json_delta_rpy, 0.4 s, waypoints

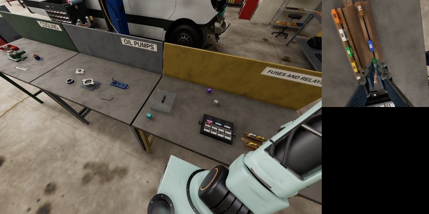R 381 -302 77, 0 1 -100, -100 -1 0, 7. Base. Camera -13 164 677, 53 23 -81, 40 -92 0

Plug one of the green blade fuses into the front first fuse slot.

{"arm": {"position": {"x": -0.9, "y": 47.5, "z": 22.3}, "rotation": {"roll": 0.1, "pitch": 0.2, "yaw": 0.0}, "grip": 0.00}, "base": {"forward": 0.0, "left": 0.1, "turn_left": 0.0}}
